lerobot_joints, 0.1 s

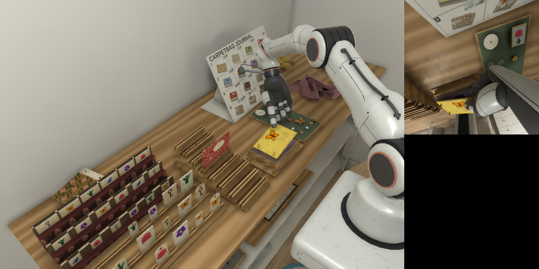R joints 35 67 54 -41 120 -16, 501 -261 885, -62 73 -29, -3 -40 -92, 0, tips 21 54 177, 23 77 179, 9 64 90, -14 60 80, -31 60 73. Torso joints 583. Base. Camera 62 594 1634, 53 -55 -65, -74 -67 -3
{"j1.pos": 34.8, "j2.pos": 67.4, "j3.pos": 53.7, "j4.pos": -41.3, "j5.pos": 119.7, "j6.pos": -15.7, "grip.pos": 0, "thumb_x.pos": 20.9, "thumb_y.pos": 53.9, "thumb_z.pos": 176.6, "index_x.pos": 23.3, "index_y.pos": 76.9, "index_z.pos": 178.6, "middle_x.pos": 9.2, "middle_y.pos": 64.2, "middle_z.pos": 89.6, "ring_x.pos": -13.9, "ring_y.pos": 59.7, "ring_z.pos": 79.8, "little_x.pos": -31.0, "little_y.pos": 59.7, "little_z.pos": 72.6, "t1.pos": 582.6, "forward.pos": 0.0, "left.pos": 0.0, "turn_left.pos": 0.0}

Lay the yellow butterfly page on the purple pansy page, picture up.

{"j1.pos": 34.8, "j2.pos": 67.5, "j3.pos": 53.6, "j4.pos": -41.3, "j5.pos": 119.7, "j6.pos": -15.7, "grip.pos": 4, "thumb_x.pos": 21.9, "thumb_y.pos": 47.0, "thumb_z.pos": 176.6, "index_x.pos": 22.3, "index_y.pos": 85.9, "index_z.pos": 177.6, "middle_x.pos": 9.2, "middle_y.pos": 65.2, "middle_z.pos": 94.6, "ring_x.pos": -13.8, "ring_y.pos": 58.7, "ring_z.pos": 81.8, "little_x.pos": -31.1, "little_y.pos": 59.7, "little_z.pos": 76.6, "t1.pos": 582.6, "forward.pos": 0.0, "left.pos": 0.0, "turn_left.pos": 0.0}
